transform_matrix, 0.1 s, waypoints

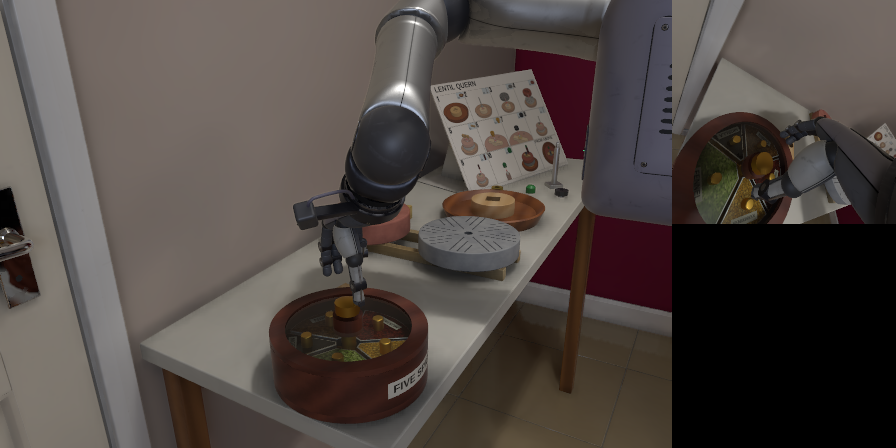R 356 96 127, 0 0 -100, 82 -57 0, 69, tips 13 -1 105, 20 80 105, 5 80 105, -8 34 55. Base. Camera 30 567 418, 54 -76 -36, -83 -56 -5
matrix: 0.574 0.819 0.005 0.356 0.819 -0.574 0.005 0.096 0.007 0.001 -1.000 0.127; gripper: 0.069; thumb: 0.013 -0.001 0.105; index: 0.020 0.080 0.105; middle: 0.005 0.080 0.105; ring: -0.008 0.034 0.055
base: 0.000 0.000 0.000

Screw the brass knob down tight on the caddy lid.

matrix: 0.568 0.823 0.003 0.354 0.823 -0.568 0.004 0.096 0.005 0.000 -1.000 0.196; gripper: 0.070; thumb: 0.013 -0.002 0.104; ring: -0.008 0.034 0.053
